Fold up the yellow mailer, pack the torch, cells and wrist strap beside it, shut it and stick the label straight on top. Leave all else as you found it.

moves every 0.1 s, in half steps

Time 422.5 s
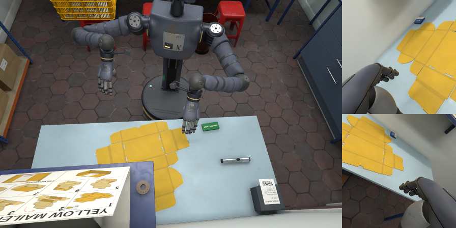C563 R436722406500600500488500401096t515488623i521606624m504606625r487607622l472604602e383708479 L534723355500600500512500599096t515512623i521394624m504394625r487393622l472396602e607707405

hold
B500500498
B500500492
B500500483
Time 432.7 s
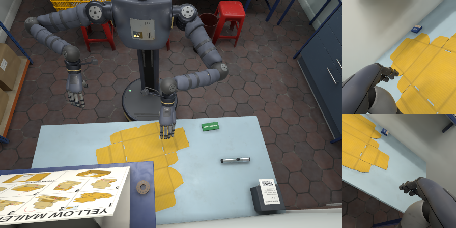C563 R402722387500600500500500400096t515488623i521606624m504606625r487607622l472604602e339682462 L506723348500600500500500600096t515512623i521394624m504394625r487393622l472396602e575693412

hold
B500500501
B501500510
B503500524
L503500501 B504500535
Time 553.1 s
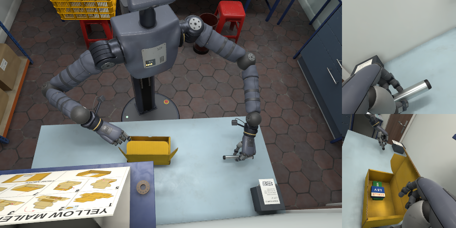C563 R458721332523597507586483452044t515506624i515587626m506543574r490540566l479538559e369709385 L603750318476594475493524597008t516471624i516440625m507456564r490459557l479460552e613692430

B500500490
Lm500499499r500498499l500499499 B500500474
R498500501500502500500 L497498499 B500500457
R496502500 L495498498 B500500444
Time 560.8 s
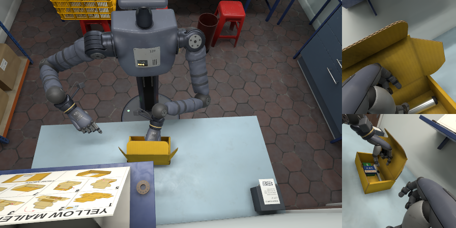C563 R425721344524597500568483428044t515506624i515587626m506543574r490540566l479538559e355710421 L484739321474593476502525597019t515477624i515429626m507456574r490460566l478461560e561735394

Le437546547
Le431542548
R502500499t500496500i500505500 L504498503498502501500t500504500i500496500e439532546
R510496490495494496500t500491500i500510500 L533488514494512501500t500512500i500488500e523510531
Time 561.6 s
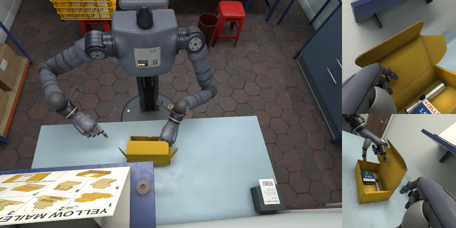C563 R431719337531595494575472440058t515497624i515597626m506543574r490540566l479538559e356709414 L504732329467590472526537589057t515502624i515403626m507456574r490460566l478461560e572739412

R522488473488484490500 L587466540485534501500
R524490473488484490500 L589468539487534500500
R528490472488484490500 L590468538487534500500
R528488472488484490500 L588470537488534502500
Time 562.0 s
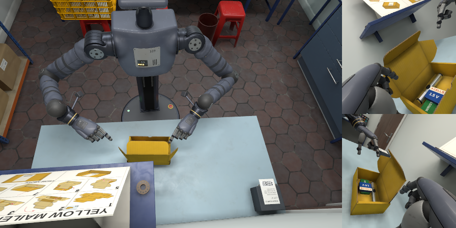C563 R437716330538592490579462452058t515497624i515597626m506543574r490540566l479538559e358711407 L523725338460587472548546575059t515504624i515402626m507456574r490460566l478461560e600722426

R524490473488484490500 L581472534488530502500e577402563
R523492474486484491500 L573472522488530502500e538446550
R524490473486484491500 L562474510488532502500e511482526
R528492472489484492500 L544476488487534500500
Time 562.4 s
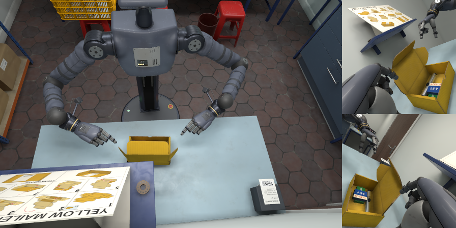C563 R443714325546588487582453467058t515497624i515597626m506543574r490540566l479538559e363716399 L538719342453584473563553557059t515504624i515402626m507456574r490460566l478461560e611708436

R528494472489484492500 L522480468485534501500
R528496472488484490500 L499482446485534501500
R529498473488484490500 L477486426485534501500
R529502473488484490500 L460488417487534500500
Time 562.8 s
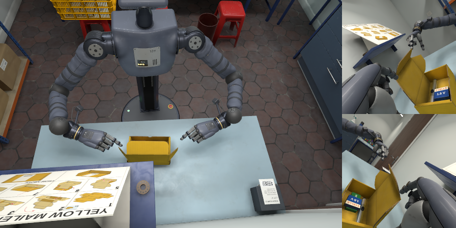C563 R450713318553583485581445482058t515497624i515597626m506543574r490540566l479538559e370720391 L536715329445580477574560532059t515504624i515402626m507456574r490460566l478461560e603716420

R530502475488484490500 L453490416487534500500
R532504476486484491500 L441492427484534500500
R533504478486484491500 L425496445484532500500
R523502488492490493500 L442498467490522498500
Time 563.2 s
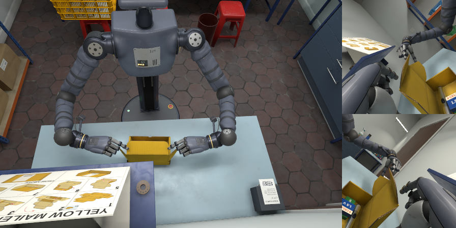C563 R457714314560579485579439496058t515497624i515597626m506543574r490540566l479538559e379724383 L524714315440578482578562508059t515504624i515402626m507456574r490460566l478461560e588717394

R509500495 L476500488
hold
L502498504498498501500
hold
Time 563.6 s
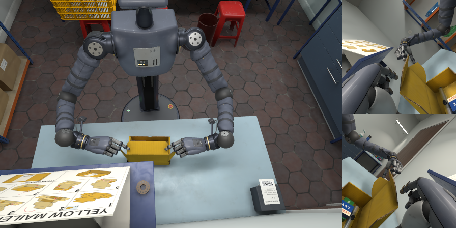C563 R458714313561578485578438497058t515497624i515597626m506543574r490540566l479538559e381725383 L521714314440578483579562504059t515504624i515402626m507456574r490460566l478461560e586717391

hold
hold
R498500501 L500500500
R498500501
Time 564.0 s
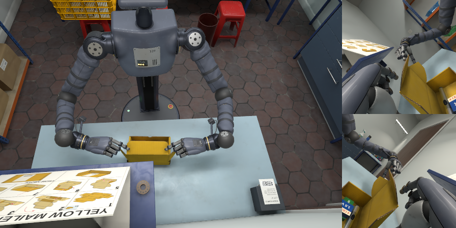C563 R457714313561578485578438497058t515497624i515597626m506543574r490540566l479539559e380725383 L521714314440578483579562505059t515504624i515402626m507456574r490460566l478461560e586717391

R497500499
L500500500
hold
hold
R527502504 L474502502
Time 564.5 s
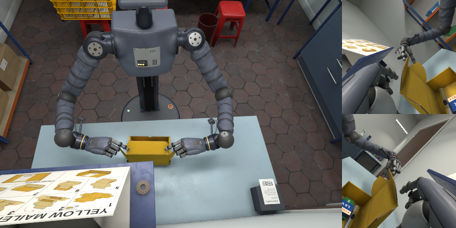C563 R457714313561578485578438497058t515497624i515597626m506543574r490540566l479538559e380725383 L521714314440578483579562505059t515504624i515402626m507456574r490460566l478461560e586717392

R554506508 L447506503
R558508510503504501500 L441508509504496500500
R549506515505508502500 L451506515506492499500e498508508
R538510520503504501500 L461510521502496499500e501510511
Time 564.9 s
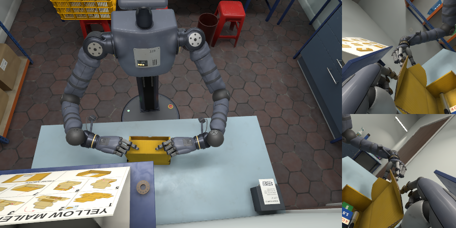C563 R468715315560579485579439494060t515496624i515597626m506543574r490540566l479538559e384727382 L509715315441579483579561509060t515505624i515402626m507456574r490460566l478461560e583719391

R528516528497496499500 L471516527496504502500e498514513
R517520532492488498500t500501500 L481520533492512502500t501498501
R508522536488480499500 L492522536488520499500
R503526539485476501500t500503501m500500501 L497526540486524499500
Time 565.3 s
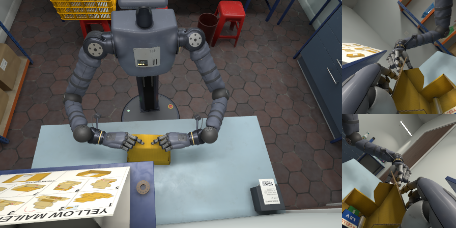C563 R472719322561578485579439503061t515494624i515597626m506543574r490540566l479538559e385729385 L505719322440578484579561499062t514506624i515402626m507456574r490460566l478461560e583722394

R502528542486476503500 L498528542486524499500t501496501
R502528542487476505500 L499528541486524496500t501494501i500503500
R501530540485478506500t501504501 L498530539486524494500t501490502i500507502m500500498r500500498l501500498
R500532538484478508500t501505501 L497532538486522491500i500507501m500500497r500500497
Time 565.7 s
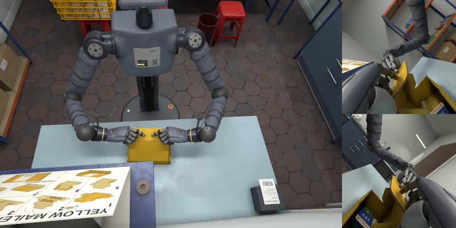C563 R472725331561578487579443524061t514494624i515597625m506543574r490540566l479538559e384731388 L505725331440578485579557478060t515505624i515404626m507456574r490460566l479461559e583724397

R499534537486480512500 L499534537486518487500m500500497r500500497l501500497
R500534534487488518500 L499536537486512478500t500492501m500500497r500500497
R500534534487496527500t501505501 L500536534487506471500m500500497r500500497l500500498
R500530530486500533500t502505501 L500530530488500468500i501505501m500500497l500499498
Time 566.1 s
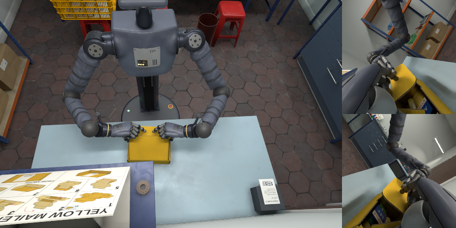C563 R472733338550585483583458536058t515497625i515597626m506543574r490540566l479538559e381729390 L505733339451585482584541465054t515501625i514406626m507456569r490460562l479461556e586724400

R500526525487504534500t501503500 L500526525487496466500t499496500m500500497r500499498
R500524521487506534500t500499500 L500526521486496465500t500497500i501503500r500499498l500499498
R500518516487506532500t499497499 L499520514488494468500t500499500i500501500
R497498504494508519500t499497499 L502498504495490482500t500502500i500499500m500500501r500499500l501500500
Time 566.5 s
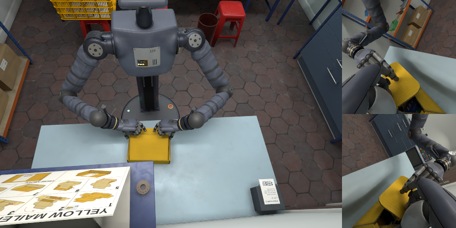C563 R471739343526593473592485536057t515498625i515597626m506543574r490540566l479538559e379726387 L506738343474592472593515466051t515497625i515407626m507456567r490459559l479460554e589721400

R495474491504512503500 L506472490505488497500t500506499i500495499m500501507r500501507l500501506
R494452480514516488500t500499500 L508450480514484513500l500501506
R492440472520516478500 L506438474518480522500i500497499m500500505
R490440464523516474500 L507440476519478519500i500499500
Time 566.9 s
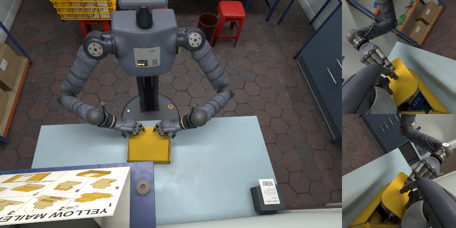C563 R470729339529593478594476525059t515496624i515598625m506543574r490540566l479538559e379724385 L507729340471593477595524479058t515503624i515402625m507457573r490460566l479461559e590719398

R489448458524516476500 L505446479519474515500i500501500
R490458451526516477500 L503454485518470508500
R490468442527514479500 L502460487516468505500
R491486437527510483500 L502462487516466500500
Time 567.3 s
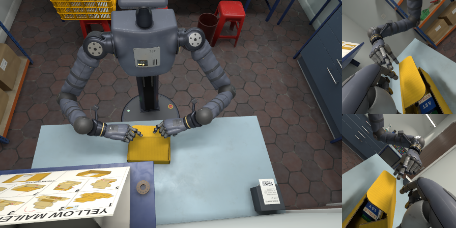C563 R468720331542590490591459509059t515497624i515597626m506543574r490540566l479538559e381724381 L508719337469593483595532500058t515503624i515403625m507457574r490460566l479461560e591716396

R496504432525506487500 L502462487516466500500
R503528426520502491500 L502464487517466502500
R511548424519498497500 L502464487517466502500
R517560430518496504500 L503464489518466500500
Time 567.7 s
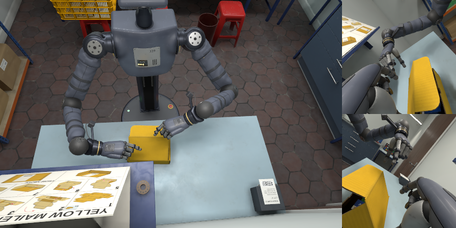C563 R469725314550586507587450497059t515497624i515597626m506543574r490540566l479538559e390724372 L509710334472595487590531532058t515503624i515403625m507457574r490460566l479461560e592712394

R521566437516494509500 L503466489516470500500
R524568451516492517500 L501478493510482502500
R524568464515490524500
R527566474514490531500
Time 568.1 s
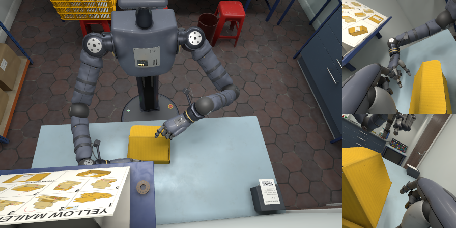C563 R474740303539590521592461497059t515497624i515597626m506543574r490540566l479538559e403719361 L509705332473596491584527548058t515503624i515403625m507457574r490460566l479461560e592709391

R527558483512492532500 L501500502
R516534492506496520500
R504512498501498506500
hold
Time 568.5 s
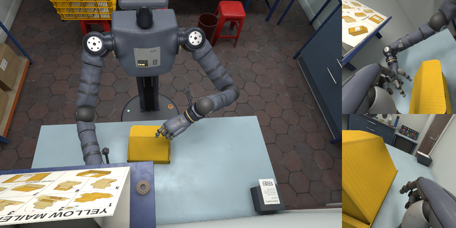C563 R477748301524593528597475500059t515497624i515597626m506543574r490540566l479538559e411715356 L509706332473596491584528547058t515503624i515403625m507457574r490460566l479461560e592709391

hold
hold
R502500499
Lt500501500i500499500m500500501
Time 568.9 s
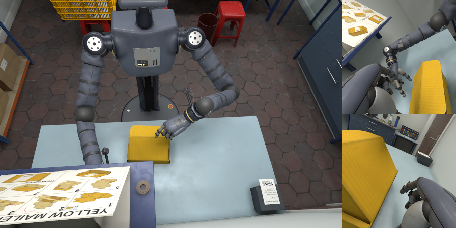C563 R477748301524593528597475500059t515497624i515597626m506543574r490540566l479538559e411715356 L509706332473596491584528547058t515503624i515403625m507457574r490460566l479461560e592709391

Lt500503500i502497500m499499512r500501505l500501501
Lt500505500i504494500m498489532r499499524l502503513
Lt500507499i505494500m498460546r497472550l499491538
Li504495499m498441536r496444548l493458546
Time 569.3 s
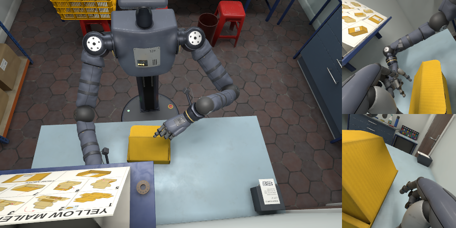C563 R477748301524593528597475500059t515497624i515597626m506543574r490540566l479538559e411715356 L509705332473596491584528547068t515508624i518397625m505452598r490462583l480464569e592709391

Lm500450517r498443528l491438528
Lt500502500m500477502r500464505l495447504
Lm500491500r501482498
Lr500490498l500490495
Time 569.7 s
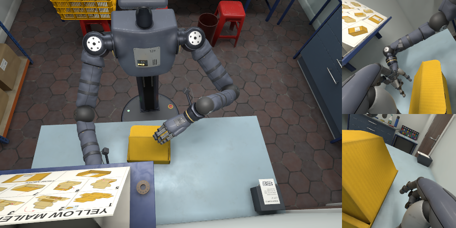C563 R477748301524593528597475500059t515497624i515597626m506543574r490540566l479538559e411715356 L509705332473596491584528547096t515512623i521396625m504396625r487399622l472399604e592709391

Lr500494499
hold
hold
Ll501500500
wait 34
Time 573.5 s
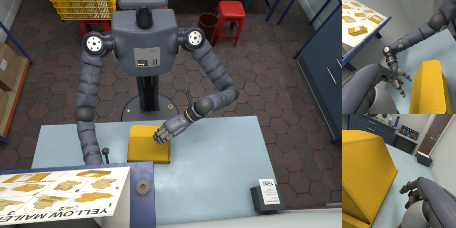C563 R477748301524593528597475500059t515497624i515597626m506543574r490540566l479538559e411715356 L509705332473596491584528547096t515512623i521396625m504393626r487393621l472396602e592709391

R503512510 L482506505499484498500t500492502i500503501m500504500r500504500l500502501
R504522520 L464510508501468497500t500482502i500512501m500512500r500512500l500508504
R503524523500502500500 L454510511501462497500r500512500l500508504
R502518521 L456510510499462498500t500488500i500509499m500511499r500512500
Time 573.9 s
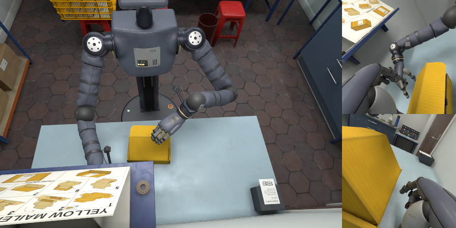C563 R478752304524593528597475499059t515497624i515597626m506543574r490540566l479539559e410718358 L503707334477596487573526563077t515497625i521407626m504404626r487404622l472402606e589711389

R502510517 L456510510499464498500t500497499i500508499m500511499r500511500l500507503
R500504513 L457512509499464498500t500499500i500499500m500501500r500505500l500507503
R500500509 L457510509498462496500t501489499i500504500m500502500r500505500l500508502
L457510509498462496500t500497500i500504500m500504500
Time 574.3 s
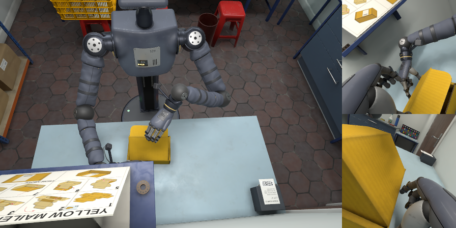C563 R478753307524593528597475499059t515496624i515597626m506543574r490540566l479538559e408721361 L494710335483597480553525581066t515491624i521411626m504410625r487413622l472411609e579715383

L456510507498464496500t500494500i500504500m500504500
L456510507499464498500t501485499i500509500m500507500
L457510509499462498500t500503500i500501500m500502500e427500464
L456512510499464498500e435480460
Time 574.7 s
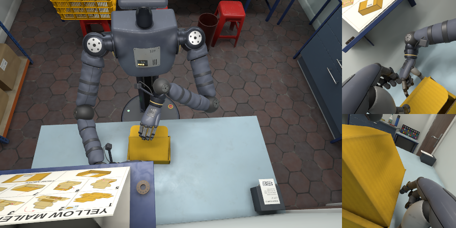C563 R478753307524593528597475499059t514497624i515597626m506543574r490540566l479538559e408721360 L485712337491597476529525592047t516480624i521419626m504417625r487415622l472413609e563716376

L459514508498470496500e448470462
L466520504499478498500e461476473
Rt501499500 L476530502500488500500e476492490
L485536501
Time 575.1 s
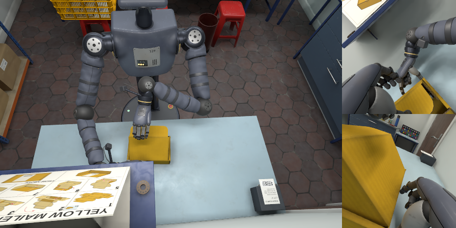C563 R478753307524593528597475499059t515496624i515597626m506543574r490540566l479538559e408721360 L477717338497597474513526596059t515491624i521416625m504416625r487415622l472413609e555712370

L495538503500500500500
L499540503497500499500
L501540502496500500500
L500540500492500502500
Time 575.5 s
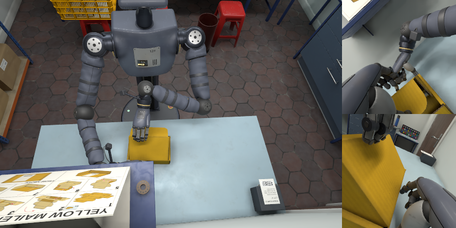C563 R478753307524593528597475499059t515496624i515597626m506543574r490540566l479539559e408721360 L476725338497596473512528595060t515491624i521416625m504416625r487415622l472413609e556716373

Rt502500500 L502536495489500501500
L502530490488500502500
L501526488488500502500
L501522486489502501500
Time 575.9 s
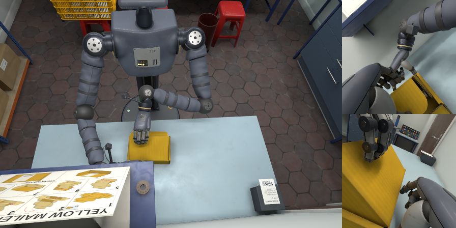C563 R478753307524593528597475499059t515496624i515597626m506543574r490540566l479539559e408721360 L476732336496593464512536593061t515492624i521416625m504416625r487415622l472413609e559719377

L500518482492502502500t500498501e513498502
Rt502500500 L501516481496500500500t500497501
L501516486
L500518491504500500500t499495500
